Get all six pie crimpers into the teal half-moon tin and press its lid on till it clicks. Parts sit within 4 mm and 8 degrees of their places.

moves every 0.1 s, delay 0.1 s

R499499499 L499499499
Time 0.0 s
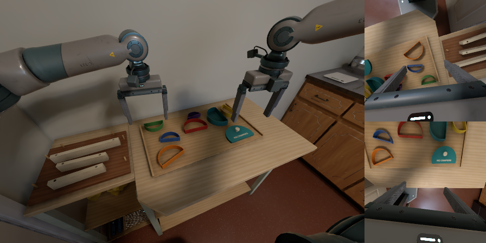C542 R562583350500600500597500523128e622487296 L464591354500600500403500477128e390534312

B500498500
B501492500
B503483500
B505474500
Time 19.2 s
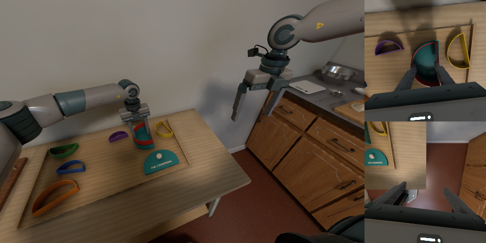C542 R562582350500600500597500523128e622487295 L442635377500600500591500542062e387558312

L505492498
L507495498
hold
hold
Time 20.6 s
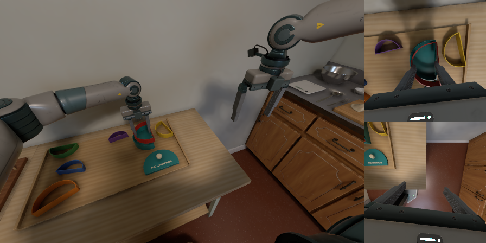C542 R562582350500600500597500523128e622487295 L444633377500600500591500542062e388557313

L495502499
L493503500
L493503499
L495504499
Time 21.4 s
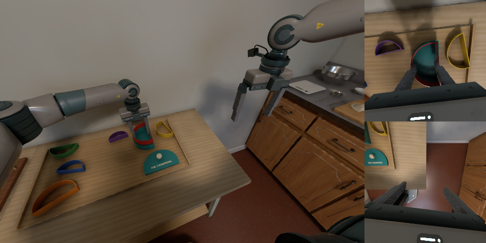C542 R562582350500600500597500523128e622487295 L442636377500600500591500542062e387559312

L499499499
hold
L499499499
hold
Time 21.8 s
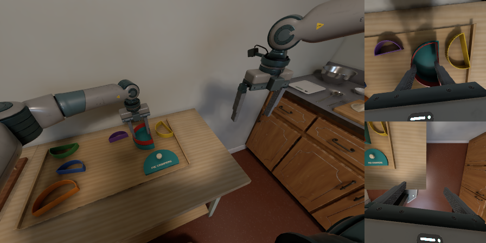C542 R562582350500600500597500523128e622487295 L442636377501600500591499542062e387559312

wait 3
L500498498
L500496498
L500495499500502501500
L500496499500504500500
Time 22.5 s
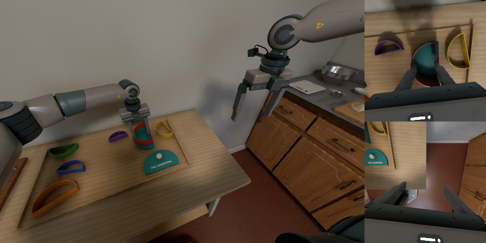C542 R562582350500600500597500523128e622487295 L442636377500600500591500542062e387559312

L500497499500506500500
L499499499500505500500
L499501499500504500500
L499503499
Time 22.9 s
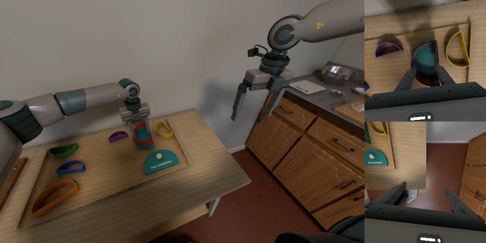C542 R562582350500600500597500523128e622487295 L442635377500600500593500537062e387558313

L500505499
L500506499
L500506499
L499499499
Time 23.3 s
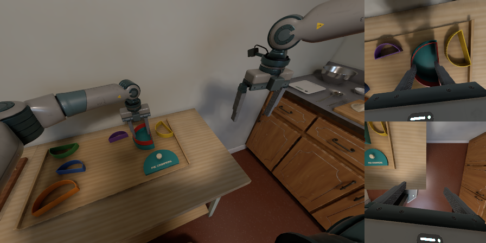C542 R562582350500600500597500523128e622487295 L442637377500600499593500536062e387559313

hold
hold
hold
hold
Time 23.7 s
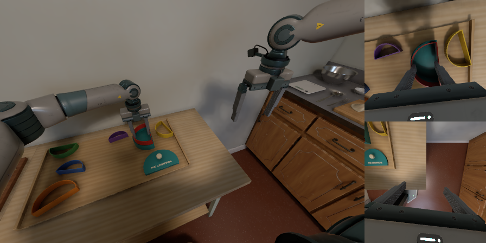C542 R562582350500600500597500523128e622487295 L442637377500600499593500536062e387559313

hold
hold
hold
L500497499
L499495499501500500500
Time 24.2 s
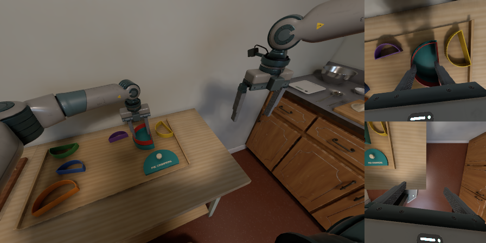C542 R562582350500600500597500523128e622487295 L442637377500600499593500536062e387559313

L499495499502500500500
L498496500503499500500
L498498500503499500500
L498500500
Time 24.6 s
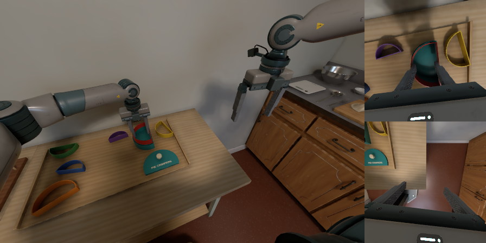C542 R562582350500600500597500523128e622487295 L442636378500600502593499536062e387558312

L499502499502500500500
L499505498
L500506498
L499507499
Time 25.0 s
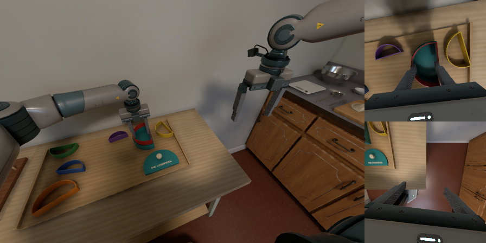C542 R562582350500600500597500523128e622487295 L442637378500600504593499536062e386559312

L499506499
L499506499
L500506499
L500506499
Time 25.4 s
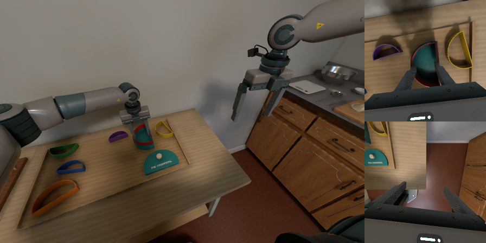C542 R562582350500600500597500523128e622487295 L442639378500600504593499536062e386560312

L500506499
L499506498
L499506498
L499506498
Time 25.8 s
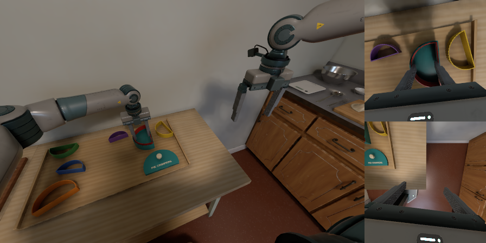C542 R562582350500600500597500523128e622487295 L442642378500600504593499536062e386562312

L500506499
L500506499
L500506499
L499506499
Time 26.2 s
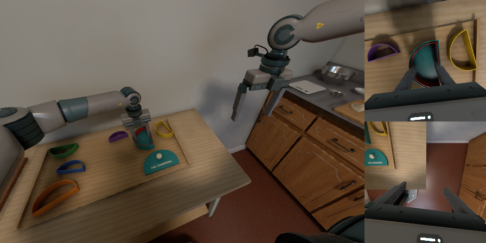C542 R562582350500600500597500523128e622487295 L442644378500600504593499536062e386563312

hold
L499499499
hold
hold
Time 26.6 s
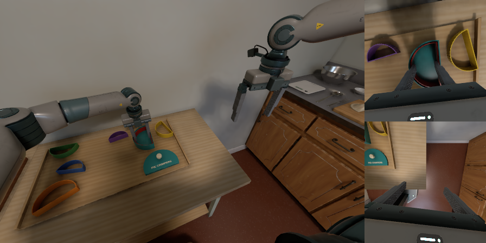C542 R562583350500600500597500523128e622487296 L442644378499600503593499536062e386563312

hold
hold
hold
L500499499500500500490
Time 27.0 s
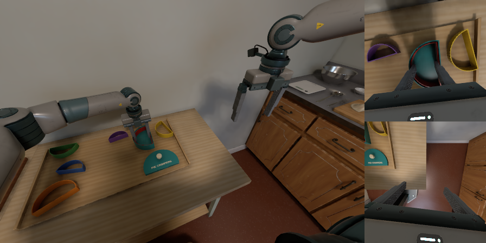C542 R562582350500600500597500523128e622487296 L442644378500600504593499536062e386563312

L500499499500500500490
L500499499500500500495
hold
L499496499
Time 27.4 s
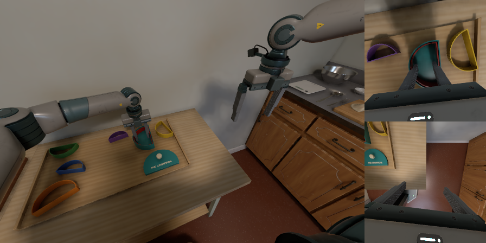C542 R562582350500600500597500523128e622487295 L442644378500600503593499536049e386563312

L499493499
L498484498
L497474496500501500500
L491468489500504500490
